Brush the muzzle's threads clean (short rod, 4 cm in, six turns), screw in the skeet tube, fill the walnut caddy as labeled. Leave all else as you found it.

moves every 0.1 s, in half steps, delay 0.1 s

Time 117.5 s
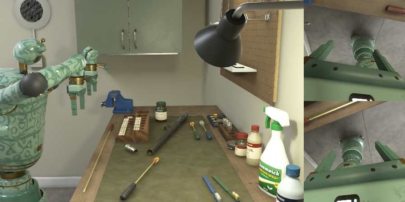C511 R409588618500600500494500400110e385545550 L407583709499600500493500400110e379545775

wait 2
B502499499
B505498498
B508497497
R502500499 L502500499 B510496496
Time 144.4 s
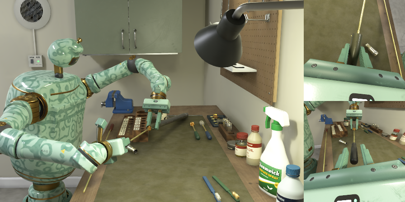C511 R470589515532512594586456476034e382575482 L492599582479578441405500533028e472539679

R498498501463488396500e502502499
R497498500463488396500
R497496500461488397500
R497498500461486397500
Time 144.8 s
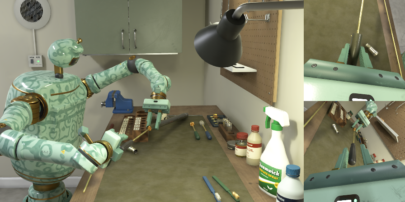C511 R470589515532512594529404502034e382576482 L492600582479578441405500532028e472539679

R498498501462486399500
R498498501461488397500
R498498501463488396500
R497498500463486396500e503502500
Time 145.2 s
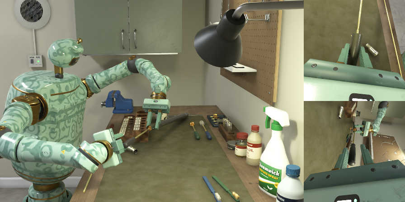C511 R470589515532512594445422529034e382578482 L492599582479578441405500532028e472539679

R498498501461486397500
R498498501460488395500
R496498501461488397500
R496498501461486397500
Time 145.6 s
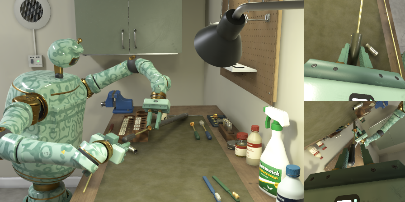C511 R470589515533512594408483534034e381579482 L492599582479578441405500532028e472539679

R498498501461486397500
R498498501463486396500
R498498501465486402500e501504502
R498498501476492438500
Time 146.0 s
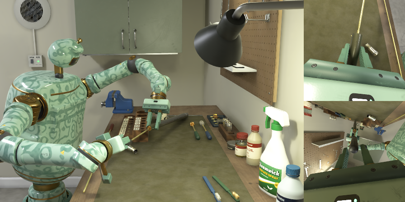C511 R470589515532511594422560519034e382581482 L492600582479578441405500533028e472539679

hold
hold
R496498501500500500466
hold
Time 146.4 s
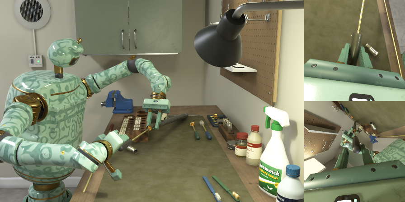C511 R470589515532512594434574513034e381581482 L492599582479578441405500532028e472539679

R498498501
hold
R498500501503500508500
R498498501517506542500
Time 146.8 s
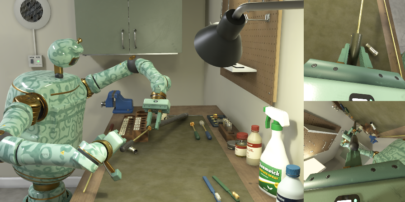C511 R470589515532512594434574514000e382581482 L492600582479578441405500532028e472539679

R498498501531510582500
R496498501537512600500
R497498500538514601500
R497498500539514603500
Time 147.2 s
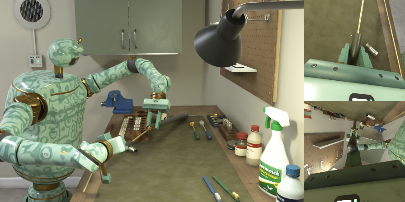C511 R470589515532512594406510531000e382580482 L492600582479578441405500532028e472539679

R498498501540514605500e502488499
R498498501539514603500
R497498500538514601500
R497498500539512603500
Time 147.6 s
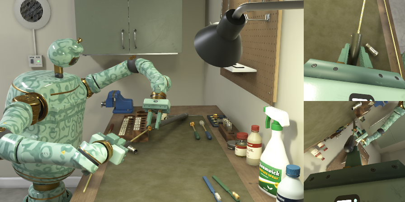C511 R470589515533511594426441533000e382578482 L492599582479578441405500533028e472539679

R498498501539512603500
R498498501539514606500
R496498501537514604500e499486498
R496498501538512601500
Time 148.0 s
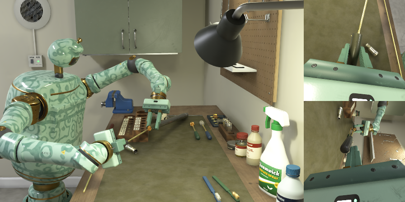C511 R470589515532512594494401514000e382576482 L492600582479578441405500533028e472539679

R498498501539514603500
R498500501539514603500
R497498500540512605500
R497498500539512603500
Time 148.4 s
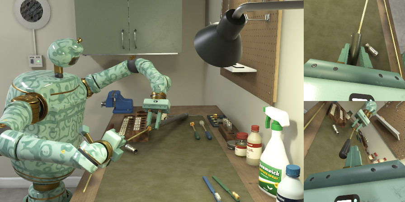C511 R470589515533511594566426486000e382575482 L492600582479578441405500533028e472539679

R498498501538512601500e500486500
R497498502539512603500
R498496501537512604500
R497498500537512604500
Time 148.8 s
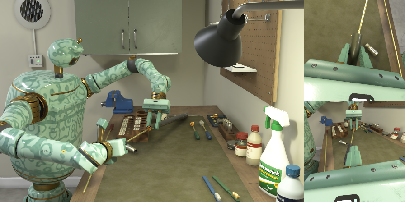C511 R470589515532511594595500468000e382573482 L492600582479578441405500533028e472539679

R497498500539514603500
R498500501538514601500
R497498502538512601500e503486500
R497498502539512603500
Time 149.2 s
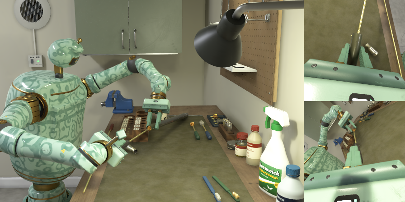C511 R470589515533512594561574470000e382571482 L492599582479578441405500533028e472539679

R498498501539512603500
R498498501539512603500
R498498501536512595534
R498498501522508561500
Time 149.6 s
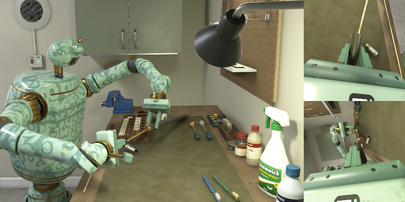C511 R470589515532512594479598495006e383570482 L492600582479578441405500533028e472539679

hold
hold
hold
R496498501
hold
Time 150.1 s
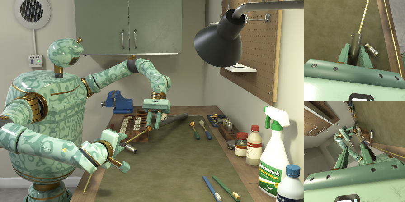C511 R470589515532512594470595499034e383569482 L492599582479578441405500533028e472539679

hold
hold
R498498501483494458500
R498498501468490414500
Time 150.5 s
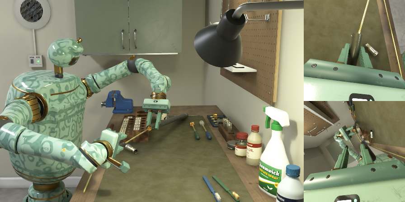C511 R470589515532512594492599490034e383570482 L492599582479578441405500533028e472539679

R497498500461488397500e497504500
R497498500461488397500
R498498501461486397500
R497500500462486399500
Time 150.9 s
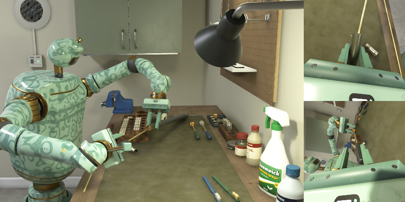C511 R470589515532512594556578471034e382571482 L492599582479578441405500533028e472539679

R497498500461488394500
R497498500461488394500
R497498502461488397500
R498498501461488397500e502502499
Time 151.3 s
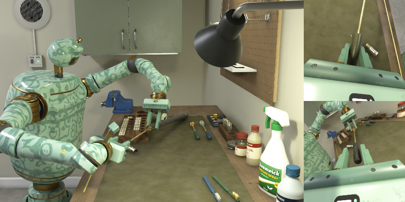C511 R470589515532511594594506467034e382574482 L492599582479578441405500533028e472539679

R497498500461488397500
R498498501460486395500
R497498502461486397500
R498498501461488397500
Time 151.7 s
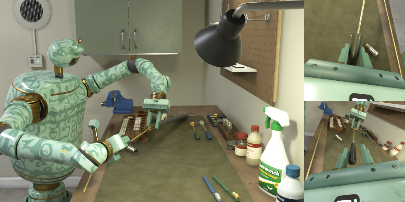C511 R470589515532512594570431485034e382575482 L492599582479578441405500533028e472539679

R497498500461488397500
R497498500461486394500
R497498500461486394500e498502501
R498498501461488397500
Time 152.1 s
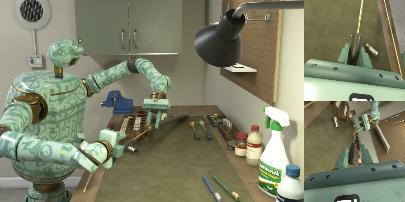C511 R470589515532512594500401512034e382577482 L492599582479578441405500532028e472539679

R498498501461488397500
R498500501463486396500
R497498500461486394500
R497498500461488397500
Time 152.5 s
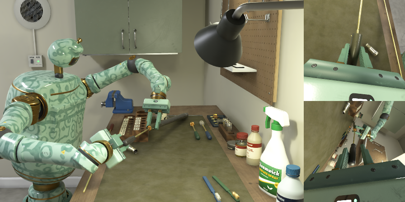C511 R470589515532511594424445533034e382578482 L492599582479578441405500532028e472539679

R497498502461488397500
R497498502461486397500e500502500
R498498501461486394500
R497498500461486394500
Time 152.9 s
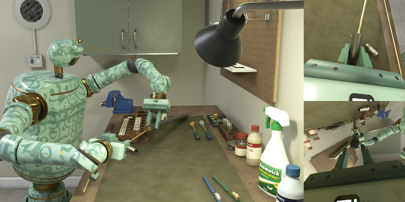C511 R470589515532511594407524529034e382580482 L492600582479578441405500533028e472539679

R498498501461486397500
R498498501463488403500
R498498501476492438500
hold
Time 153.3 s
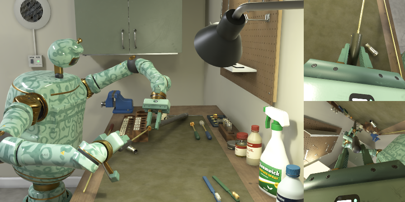C511 R470589515533512594434573514034e382582482 L492599582479578441405500533028e472539679

hold
R497498502500500500466
hold
hold
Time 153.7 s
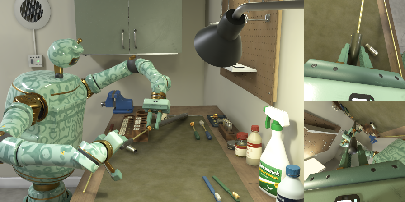C511 R470589515532512594434574513000e382582482 L492599582479578441405500532028e472539679

hold
R497498500503500508500
R497498500517506542500
R498498501531512582500e499488498
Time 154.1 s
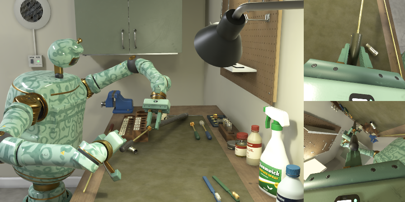C511 R470589515532512594425564518000e382582482 L492600582479578441405500532028e472539679

R498498501537512600500
R498498501539512603500
R498500501539514603500
R497498500539514603500
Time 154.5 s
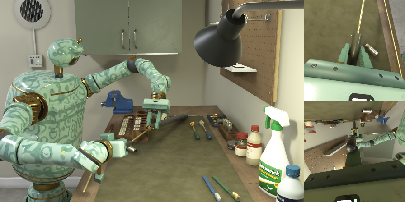C511 R470589515532512594406489533000e382580482 L492600582479578441405500532028e472539679

R496498501539514603500e500484497
R497498500537514604500
R497498500537514604500
R498498501539514603500
